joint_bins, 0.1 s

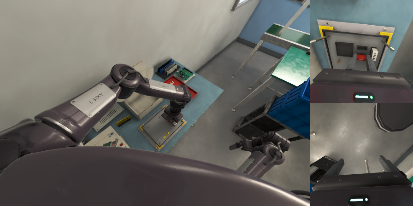R joints -4 -5 47 101 -10 -95 -37, 316 -468 48, 0 0 -100, 0 100 0, 110. L joints 76 -9 -122 59 -62 7 -54, 433 -41 32, -8 7 -99, -59 -81 0, 27. Torso joints 846. Base. Head 10 58. Camera 117 11 743, 52 9 -85, 17 -99 0

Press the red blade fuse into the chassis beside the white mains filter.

128 128 128 128 128 128 128 255 128 128 128 128 128 128 128 1 128 128 128 128 128 128
